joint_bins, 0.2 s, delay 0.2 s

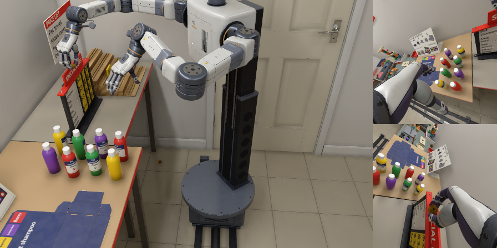R joints 89 62 -83 91 90 -59 0, 619 -312 1132, -1 0 -100, 87 49 -1, 20, tips 16 30 124, 24 65 125, 6 65 125, -10 43 56, -22 41 51. L joints 89 24 -80 116 56 -98 86, 502 13 1148, 0 0 -100, -100 0 0, 96, tips 15 12 123, 21 -106 124, 4 -106 125, -13 -107 122, -28 -104 102. Torso joints 796. Base. Camera 884 1160 1855, -40 -69 -61, -86 52 -2

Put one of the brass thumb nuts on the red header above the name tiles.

125 100 134 84 148 115 78 14 128 128 128 128 128 128 128 127 128 128 128 128 128 128 128 128 128 128 128 128 128 128 255 128 128 128 128 128 128 128 128 128 128 128 128 128 128 128 129 128 128 128
